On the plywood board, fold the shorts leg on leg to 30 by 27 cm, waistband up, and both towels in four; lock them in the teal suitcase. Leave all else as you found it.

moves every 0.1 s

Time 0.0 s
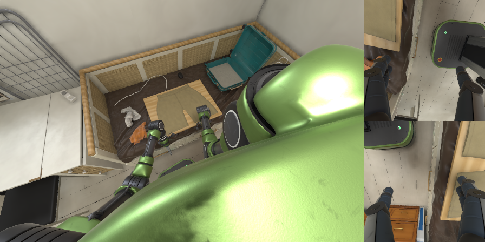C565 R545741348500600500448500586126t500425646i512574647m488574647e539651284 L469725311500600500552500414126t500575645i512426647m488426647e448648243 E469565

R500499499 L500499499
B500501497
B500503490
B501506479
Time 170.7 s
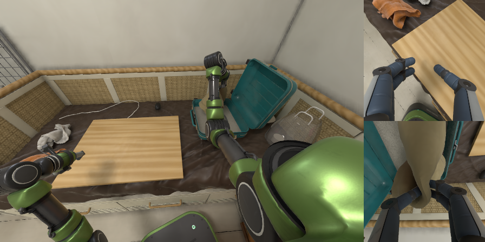C544 R554604433501593538400505492003t500491642i512510644m488511645e538611346 L369633316457582537565500576038t500528645i512473647m488473646e417655243 E476544

hold
hold
hold
hold
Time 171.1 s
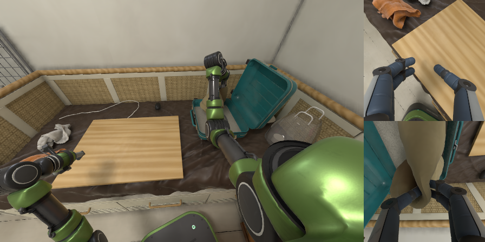C544 R554604433501593538400505492003t500491642i512510644m488511645e538611346 L369633316457582537565500576038t500528645i512473647m488473646e417655243 E476544

hold
hold
hold
hold
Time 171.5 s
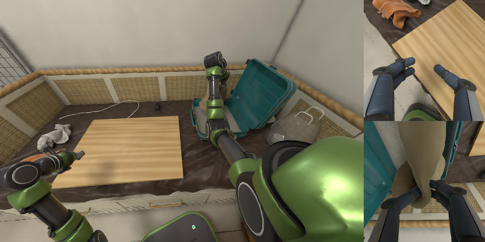C544 R554604433501593538400505492003t500491642i512510644m488511645e538611346 L369633316457582537565500576038t500528645i512473647m488473646e417655243 E476544

hold
hold
hold
hold
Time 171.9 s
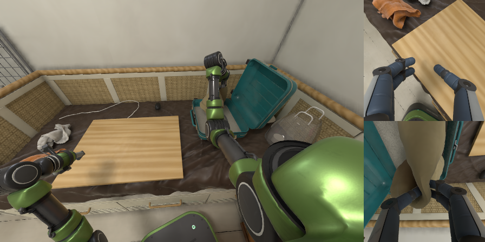C544 R554604433501593538400505492003t500491642i512510644m488511645e538611346 L369633316457582537565500576038t500528645i512473647m488473646e417655243 E476544

hold
hold
hold
hold
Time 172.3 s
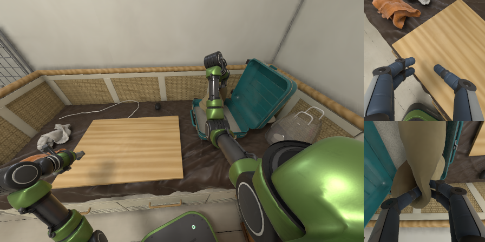C544 R554604433501593538400505492003t500491642i512510644m488511645e538611346 L369633316457582537565500576038t500528645i512473647m488473646e417655243 E476544

hold
hold
R500499499499500500500
R499504499497498500500
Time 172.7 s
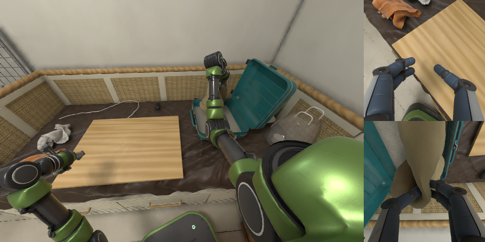C544 R554604433501593538400505492003t500491642i512510644m488511645e538611346 L369633316457582537565500576038t500528645i512473647m488473646e417655243 E476544

R498510499493496501500
R495515499490494502500
R493517498487492503500
R488515498489494503500
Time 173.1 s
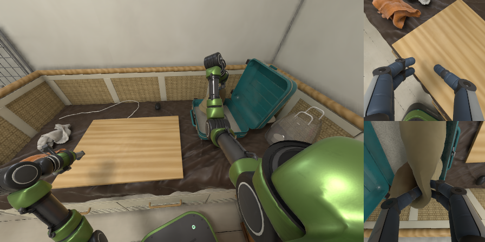C544 R553608432499595530401503487003t500491642i512511644m488511645e538609346 L369633316457582537565500576038t500528645i512473647m488473646e417655243 E476544

R484512497492496503500
R479509496495498503500i500483492
R476507496496499503500
R475504496497499503500
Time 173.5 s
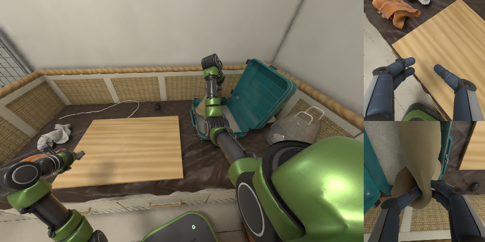C544 R547613432494598521402498483003t500491641i512511644m488511645e536608347 L369633316456582537565500576038t500528645i512473647m488473646e417655243 E476544

R477501496497499502500
R484500497
R491499498
hold
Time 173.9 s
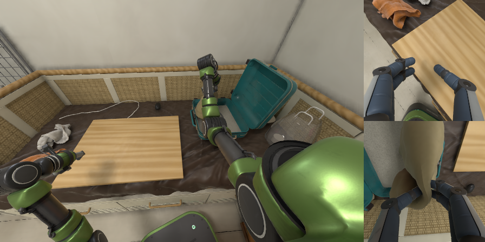C544 R541614431492598518402495482003t500491641i512511645m488511645e534607347 L369633316457582537565500576038t500528645i512473647m488473646e417655243 E476544

hold
hold
hold
R500498498
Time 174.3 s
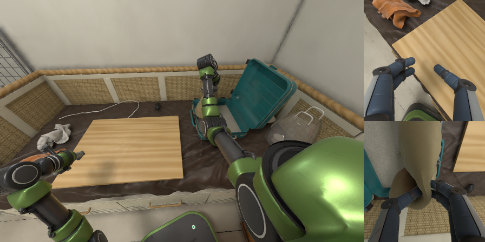C544 R540614431492598518402495482003t500491641i512511645m488511645e534607347 L369633316457582537565500576038t500528645i512473647m488473646e417655243 E476544

R499497498
hold
hold
hold
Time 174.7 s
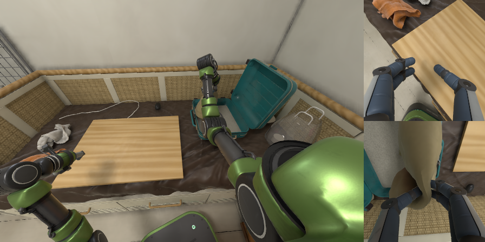C544 R540614431492598518402495482003t500491641i512511645m488511645e534607347 L369633316457582537565500576038t500528645i512473647m488473646e417655243 E476544

hold
hold
hold
hold
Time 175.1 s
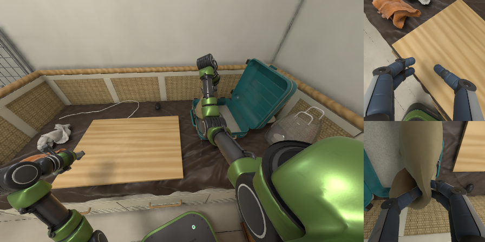C544 R540614431492598518402495482003t500491641i512511645m488511645e534607347 L369633316457582537565500576038t500528645i512473647m488473646e417655243 E476544

hold
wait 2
R505501499500501501500
R511503500500501502500
R517506501
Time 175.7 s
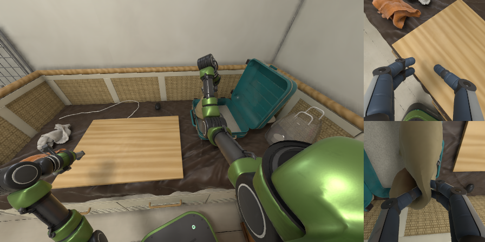C544 R541614431491598518402494482003t500491641i512511645m488511645e534608347 L369633316457582537565500576038t500528645i512473647m488473646e417655243 E476544

R520508502500501502500
R521510502500501503500
R522511502500501503500
R524512501
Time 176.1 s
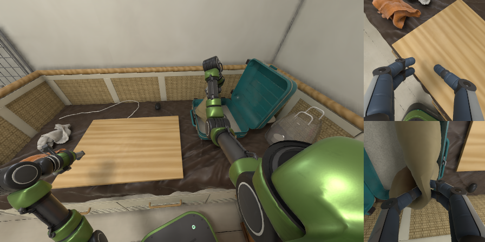C544 R548618432489598517402492483003t500491641i512511645m488511645e539609347 L369633316457582537565500576038t500528645i512473647m488473646e417655243 E476544

R525514501501501502500
R526515501501501502500
R527517501501501502500
R528519502501501502500
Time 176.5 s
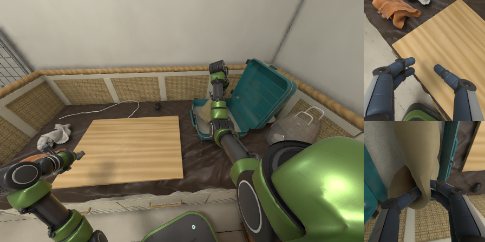C544 R556623433487597518402489484003t500491641i512511645m488511645e544611346 L369633316457582537565500576038t500528645i512473647m488473646e417655243 E476544

R528520501501501502500
R528521502501501502500
R528522501500501502500
R528523502500502502500
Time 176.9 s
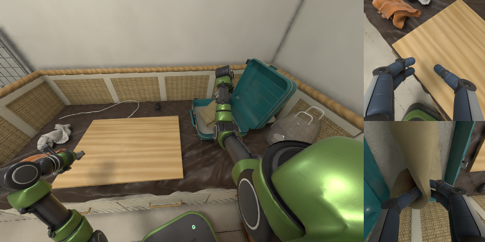C544 R565630433484597519402487485003t500491641i512511645m488511645e549613344 L369633316457582537565500576038t500528645i512473647m488473646e417656243 E476544

R528523501
R528524502
R527524502501501500500
R527524502501502500500
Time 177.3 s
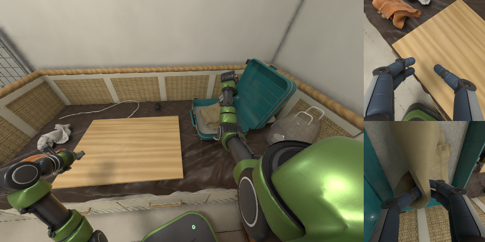C544 R574638434483597519402486486003t500491641i512511645m488511645e554615343 L369633316457582537565500576038t500528645i512473647m488473646e417655243 E476544

R525525501
R524525501500502500500
R522525501
R519525500500501499500
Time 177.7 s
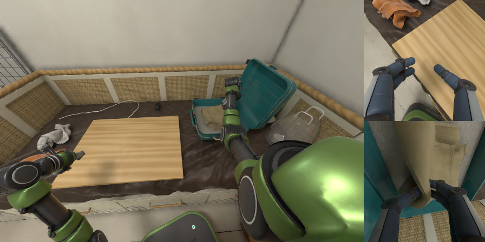C544 R581647435484597519402486488003t500491641i512511645m488511645e557616341 L369633316456582537565500576038t500528645i512473647m488473646e417656243 E476544

R517524500
R514524500501501498500
R512523500
R510522500501501498500
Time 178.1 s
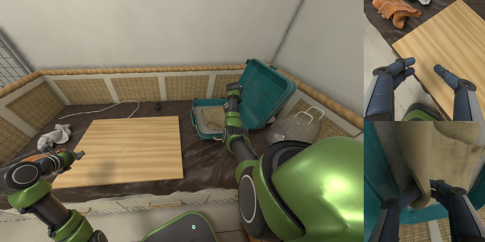C544 R587655436485597520401487489003t500491641i512511645m488511645e559617340 L369633316456582537565500576038t500528645i512473647m488473646e417656243 E476544

R509521499500501498500
R507519499
R506518499500501498500
R504512499
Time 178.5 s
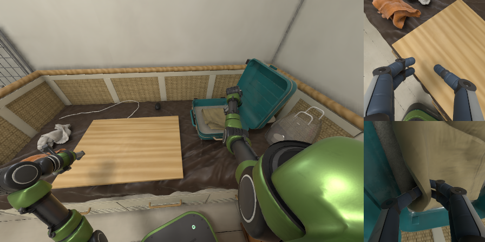C544 R589662436487597520401489490003t500491641i512511645m488511645e560618340 L369633316456582537565500576038t500528645i512473647m488473646e417656243 E476544

hold
hold
hold
hold
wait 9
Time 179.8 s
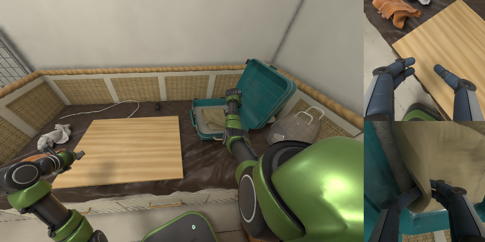C544 R590664436488597520401490490003t500491641i512511645m488511645e560618339 L369633316456582537565500576038t500528645i512473647m488473646e417656243 E476544

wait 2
R500504499500500499500
R501509500500500498500
R501514500500500497500
R501515500500500497500
